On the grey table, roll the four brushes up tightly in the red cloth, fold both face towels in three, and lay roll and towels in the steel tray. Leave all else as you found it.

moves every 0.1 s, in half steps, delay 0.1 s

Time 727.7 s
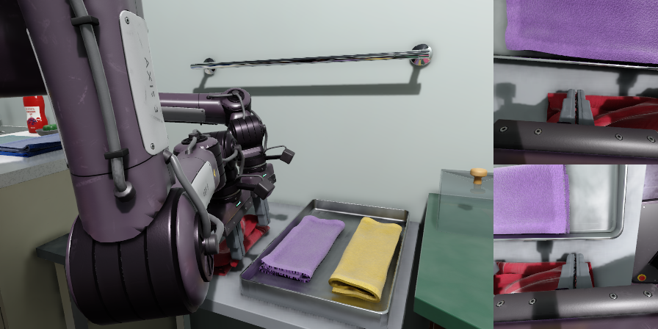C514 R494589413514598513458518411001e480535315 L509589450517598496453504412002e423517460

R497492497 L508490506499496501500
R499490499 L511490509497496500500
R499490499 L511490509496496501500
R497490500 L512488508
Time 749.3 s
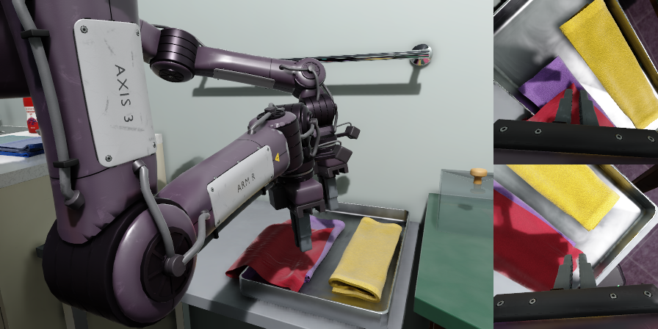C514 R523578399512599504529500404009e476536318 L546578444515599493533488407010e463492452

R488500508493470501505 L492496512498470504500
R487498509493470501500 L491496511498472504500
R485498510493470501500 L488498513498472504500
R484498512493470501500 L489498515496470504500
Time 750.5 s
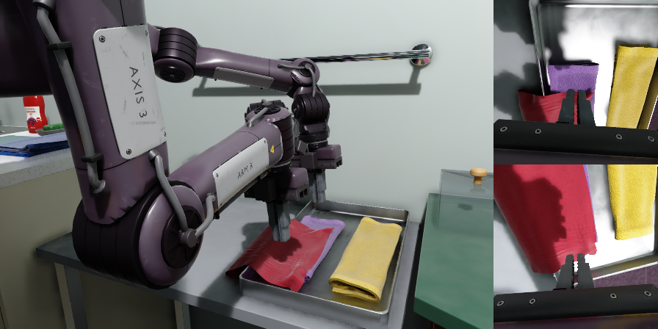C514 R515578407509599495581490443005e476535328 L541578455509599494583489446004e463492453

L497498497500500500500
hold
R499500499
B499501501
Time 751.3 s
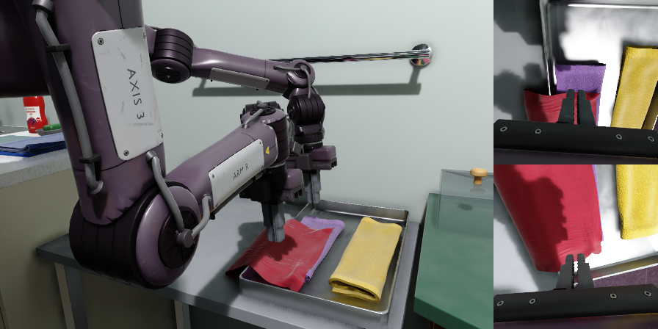C514 R510579408508600495583490444005e472535329 L536579456508600494585490448004e456492453

B469518520
B483510511
hold
hold
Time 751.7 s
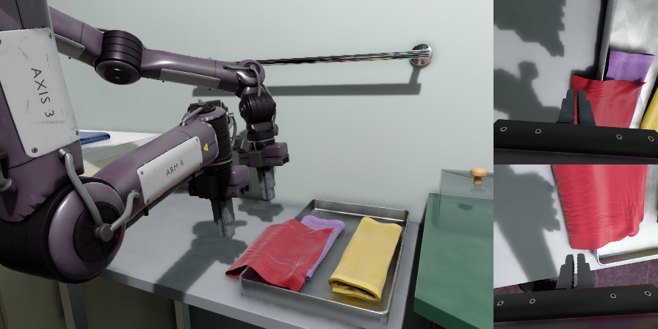C514 R488577412510599495586489449005e458535330 L511577462510599495587488453004e436492453

hold
hold
hold
hold
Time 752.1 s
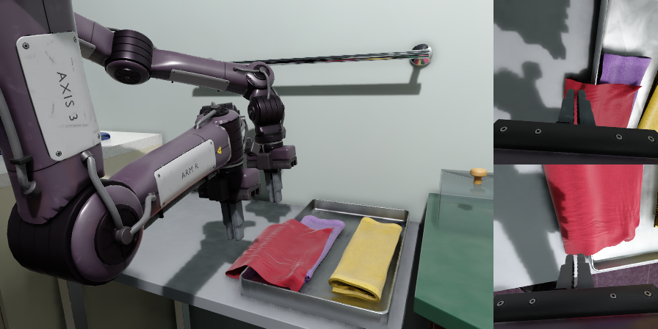C514 R493578412509600495585490449005e459535330 L516579461509599495587490452004e437492453

hold
hold
hold
R499502498 L498500497
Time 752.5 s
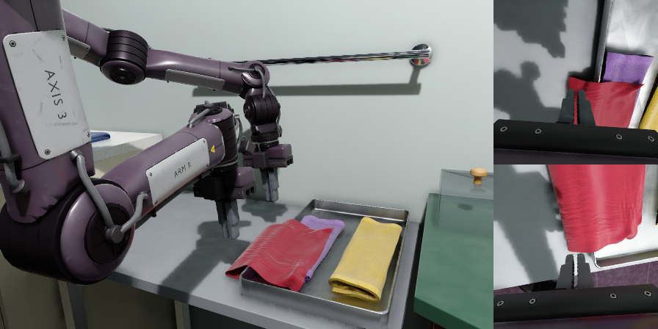C514 R492578412509599495585490449005e459535330 L515578461509599495587489453004e437492453

R495512496501498502500 L496512498501500502500
R496526495 L496526498
R499532496501498502500 L498530497502498503500
R499532496502498503500 L498530497
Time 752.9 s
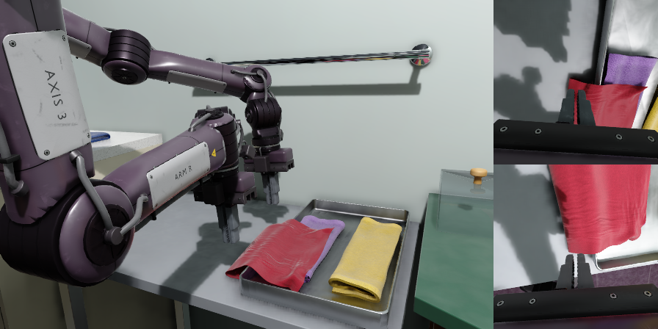C514 R491581411508600496586491450005e459535329 L515581461508600495587490452004e439492451

R498528497502498503500 L501526494501498502500
R495526496501498504500 L499522496502498503500
R496522498501496504500 L500518500e532488456
R499520498 L495516496503500500500e520492467
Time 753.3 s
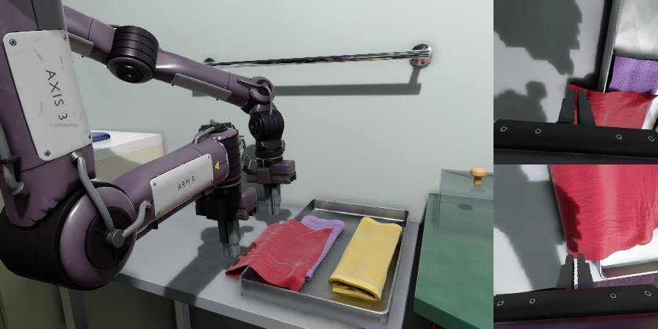C514 R491588411506600497587493451005e459535328 L515588461506600497588493454004e445491443

R499518498 L490520493501500502500e510498480
R499514498 L495512496
R497514500 L491514494
R498514501 L495510496
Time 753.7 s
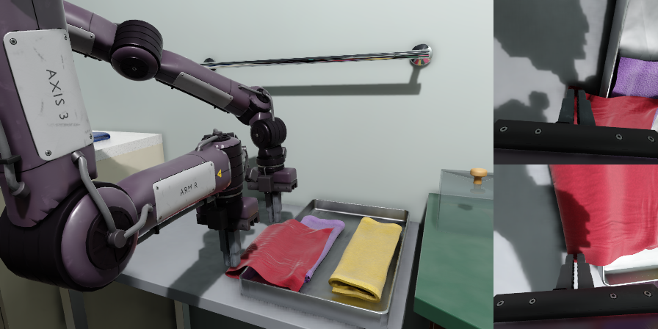C514 R491592411505600497588495452005e460535328 L515592461505600497589495454004e447490438

R500512500 L495510496
R502510499 L495510496
R500510500500500500497 L493508498e489516506
R498508501 L495506496e488518507
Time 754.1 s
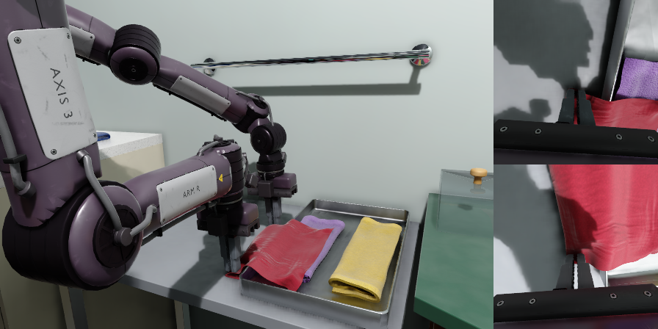C514 R491595411505600497588495452005e461535328 L515595460505600497589495454004e446492438

R498506501 L495504496e491514504
R500504500502500499509 L495500496e492510503
R500502500 Le496506501
L495498496
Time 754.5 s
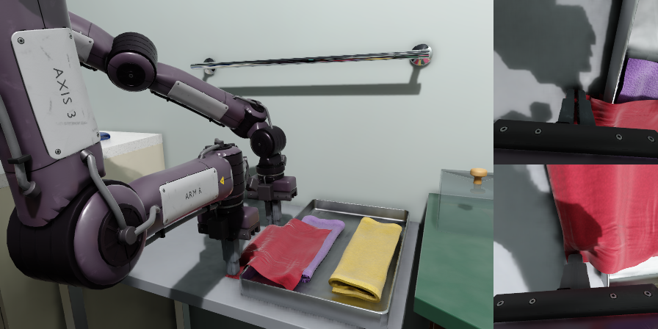C514 R491597412505600497588494452000e462535328 L515597460505600497589494454004e444495440

hold
hold
hold
hold
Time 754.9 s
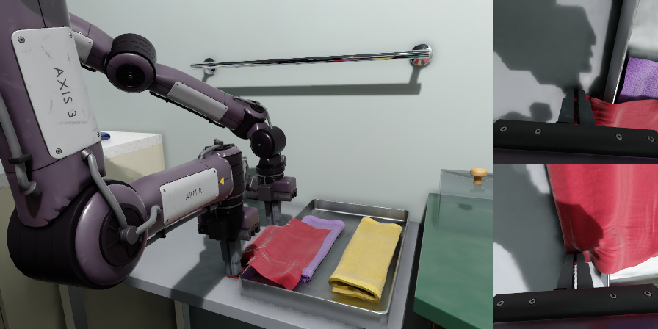C514 R491597412505600498588494452004e463535328 L515597460505600497589494454004e444495440

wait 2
L492496496
hold
L492496496
hold
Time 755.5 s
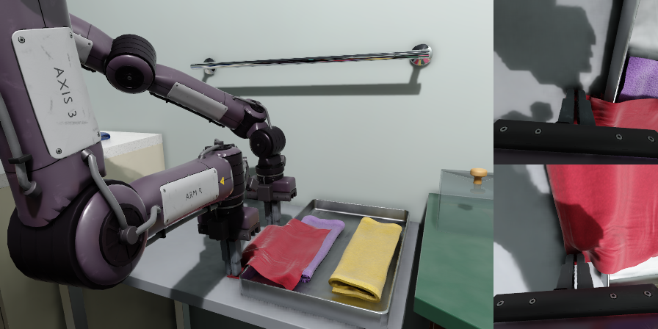C514 R491597412505600498588494452004e463535328 L515597460505600498588494454004e444496440

hold
R499500498 L495498496e500500497
R497502500 L496500498e497504500
R497502500 Le496508501
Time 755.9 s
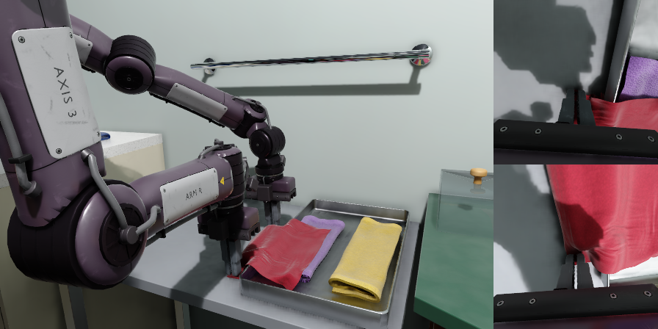C514 R491597412505600498588494452004e463535328 L515597460505600498589494454004e443496440

R497502500 L493500498
L492498499e492510503
R497500500 L492498499e490512503
R496500501 L490498500e490512503
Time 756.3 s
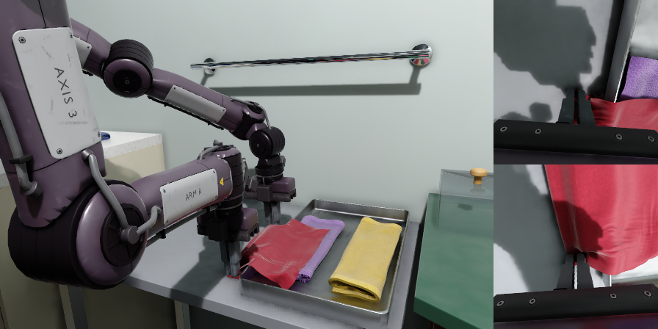C514 R491597412505600498588494452004e463535328 L515597460505600498588494454004e441499441

R494500502 L490498500e491510502
R492500503 L490498503e494508502
R491500502 L488498501
R491500502 L488498501
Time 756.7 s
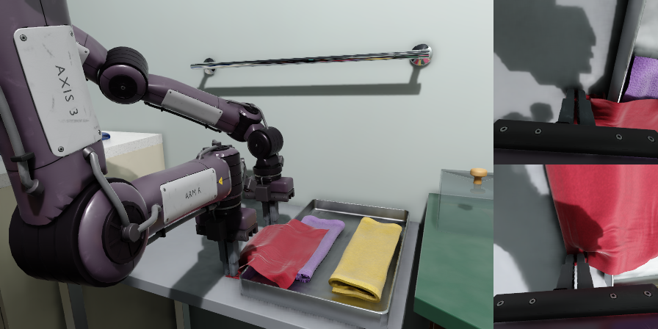C514 R490598412505600498588494452004e463535328 L513597460505600498589494454004e438501442

R491500502 L490498500
R492500503 L488498501
R492500503 L488498501
R491500502 L490498503
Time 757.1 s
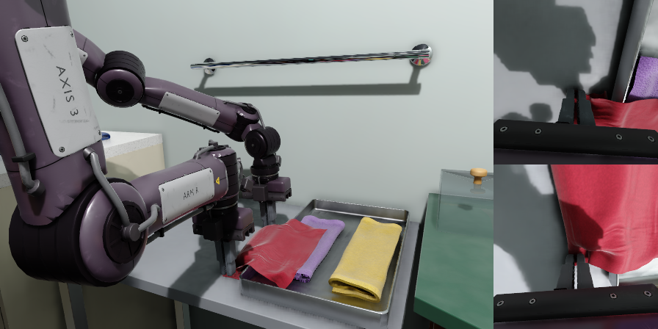C514 R489598413505600498588494452004e463535328 L512597461505600498589494454004e436503444

R491500502 L491498502
R492500503 L491498502
R492500503 L491498502
R494500502 L491498502
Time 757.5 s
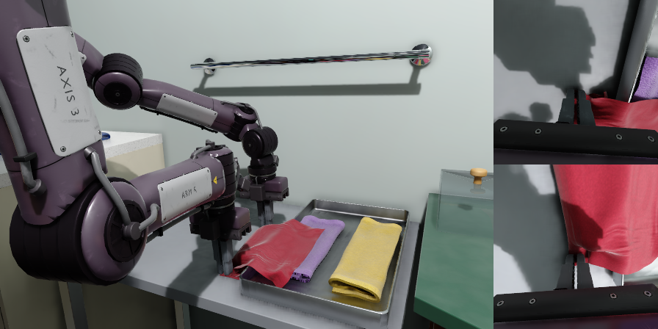C514 R487598414505600498588494452004e463535329 L510597462505600497589494454004e435504445

R493500500 L490498500
R493500500 L490498500
R493500500 L490498500
R494500502 L491498502
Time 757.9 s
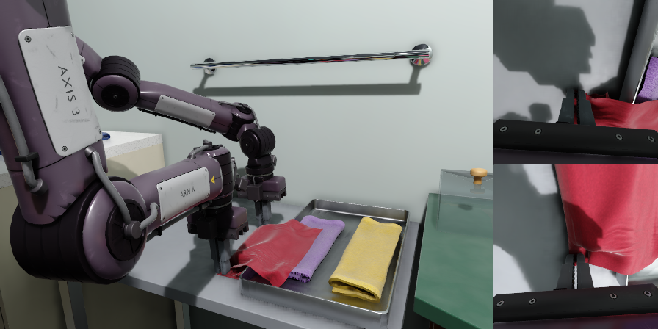C514 R486598414505600498588494452004e462535329 L509597462505600497589494454004e433505446

R492500503 L491498502
R492500503 L493498500
R493500500 L493498500
R493500500 L491498502
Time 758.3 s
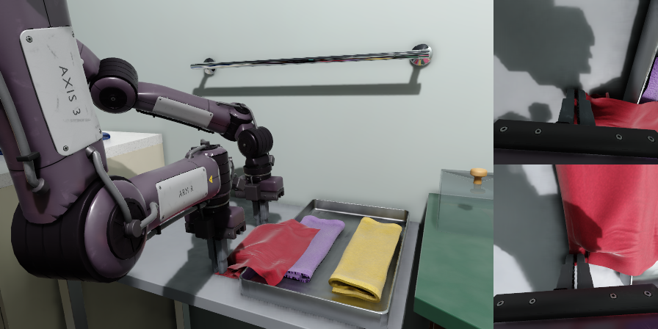C514 R485598415505600498588494452004e462535329 L508597463505600498589494454004e432506446

R493500500 L491498502
hold
hold
hold
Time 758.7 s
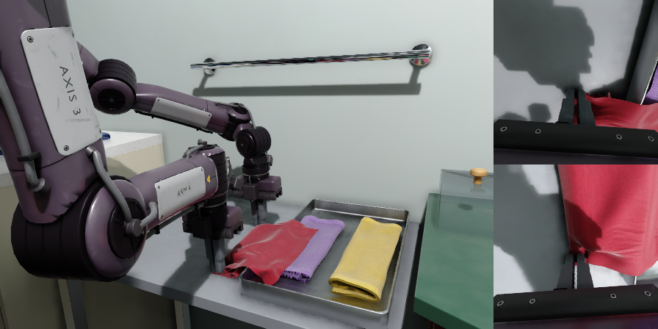C514 R483598415505600498588494452004e462535329 L507597464505600498589494454004e430507447

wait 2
L499498498
hold
L499500498
hold
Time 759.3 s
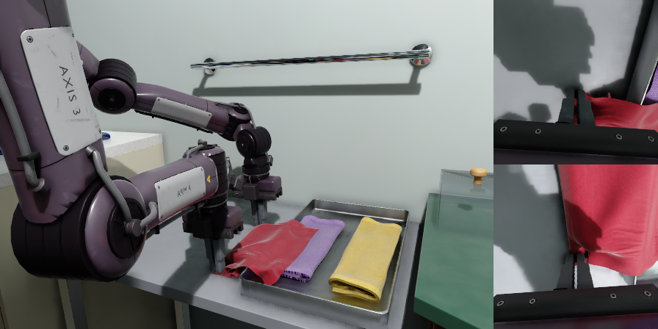C514 R483598415505600498588494452004e462535329 L507597464505600497589494454004e431507447

hold
R496500501 L494498499
R494500502 L493498500
R492500503 L491500502
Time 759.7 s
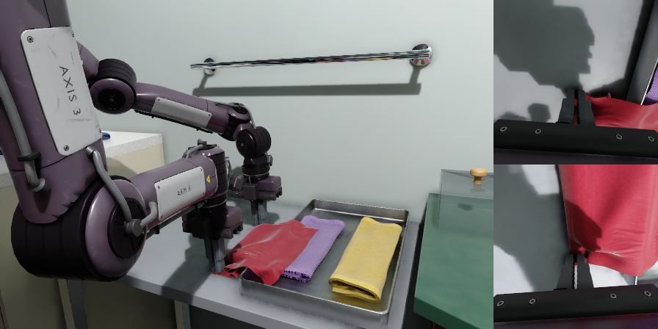C514 R483598416505600498588494452004e462535329 L507597464505600498589494454004e431507447

R492500503 L491500502
R493500500 L491500502
R493500500 L490500500
R493500500 L490500500
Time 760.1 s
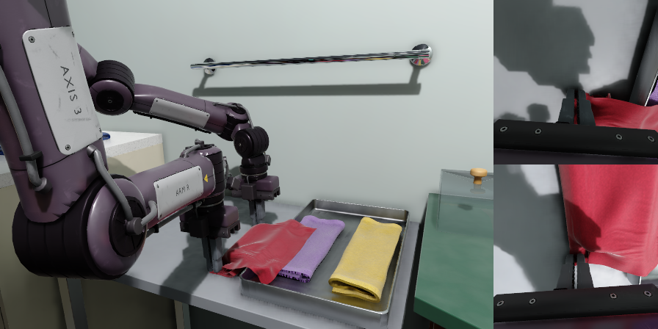C514 R482598416505600498588494452004e462535330 L505597465505600498589494454004e429507448

R492500503 L491500502
R492500503 L491500502
R494500502 L490500503
R493500500 L490500503
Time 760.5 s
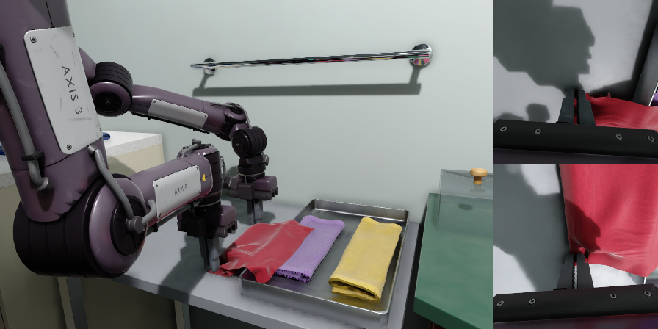C514 R480598417505600498588494452004e462535330 L504597465505600497589494454004e428508448

R491500502 L490500500
R491500502 L490500500
R492500503 L490500500
R494500502 L491500502
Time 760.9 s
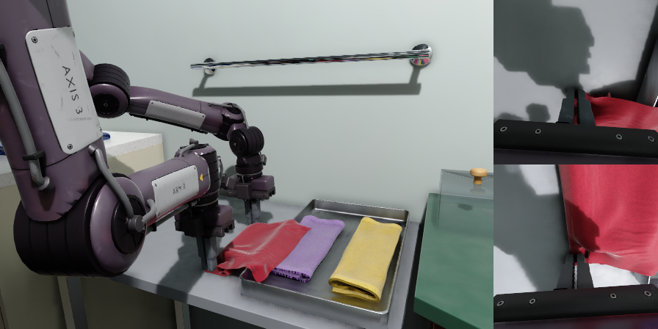C514 R479598418505600498588494452004e462535331 L503597466505600498589494454004e426509449

R494500502 L491500502
R493500500 L491500502
R491500502 L491500502
R491500502 L491500502
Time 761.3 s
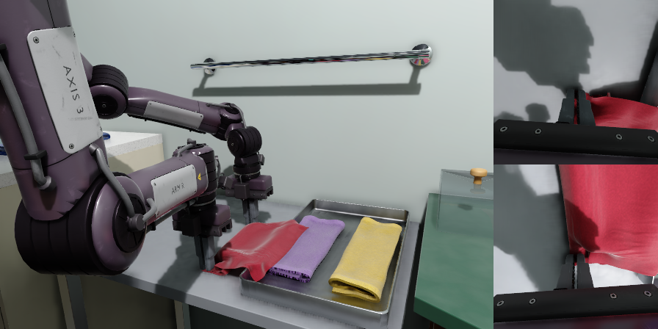C514 R478598418505600498588494452004e462535331 L501597467505600497589494454004e425509450

R494500502 L491500502
R496500501
hold
hold
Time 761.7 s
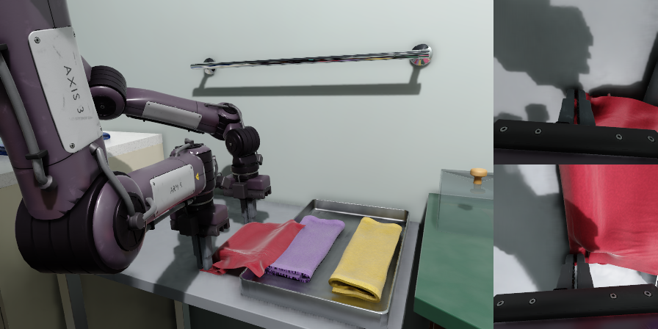C514 R477598419505600498588494452004e462535332 L500597467505600497589494454004e424510450

hold
R498490497501500504500 L497490500502500503500
R498480494503500508500 L498480501503500508500
R498476494503498508500 L501474502503500508500
R498476494502498506536 L503474500504500505536
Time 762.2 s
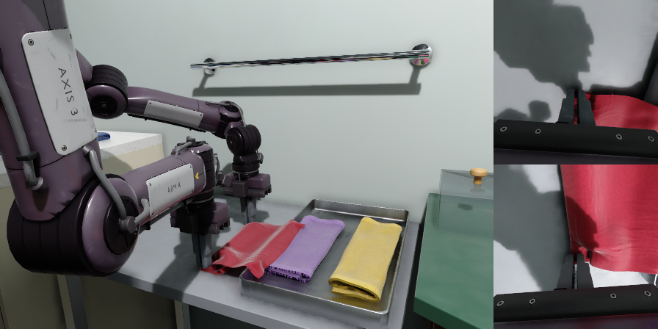C514 R476596418502600499588497452004e459535331 L500596468503600499589497454004e425509450

R501476494502500503500 L504474499502500503500
R504478492 L507474500
R509478488 L512478496
R513480488 L514480492
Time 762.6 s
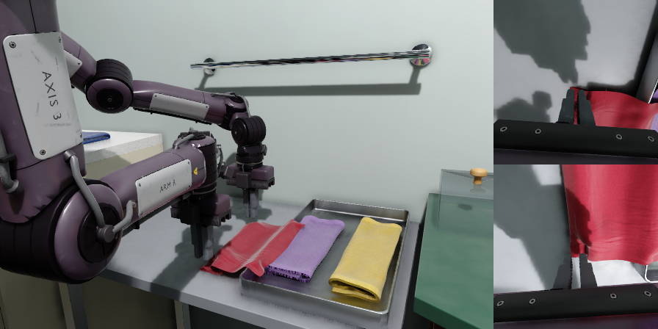C514 R477591417499600500588501453018e456535330 L502591468500600500589500454004e428506450

R515484486 L516482491
R515486486 L516486491
R514490489 L516490491
R517494492 L517492489
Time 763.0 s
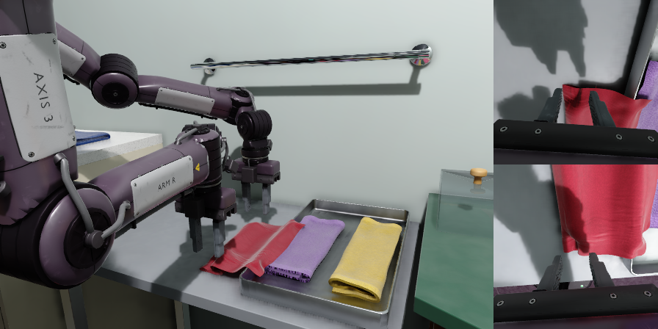C514 R480587415499600500588501453040e454535329 L505587467500600500589501454040e432504449

R518496491 L517496489
R519498488 L519496488
R520498487 L519496485
R520498487 L518496487
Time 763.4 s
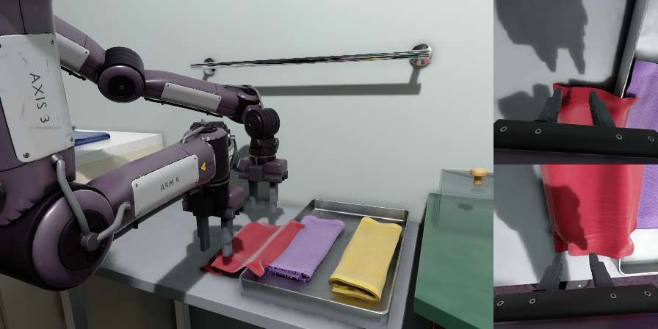C514 R483586413499600500588501453040e454535329 L509587465500600500589500454040e436500447

R511498492 L511496492
hold
hold
hold
